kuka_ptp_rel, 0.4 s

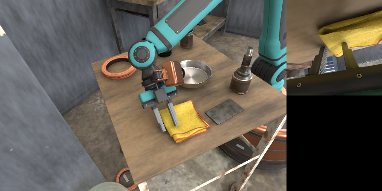R joints -24 14 103 49 68 -104, 649 432 831, -23 66 -72, -95 -29 4, 33. Camera 681 778 1297, 6 -72 -69, -99 4 -13

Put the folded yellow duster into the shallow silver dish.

PTP_REL {A1 0.05, A2 0.05, A3 0.17, A4 0.43, A5 -0.27, A6 -0.56}
GRIP(0.0)
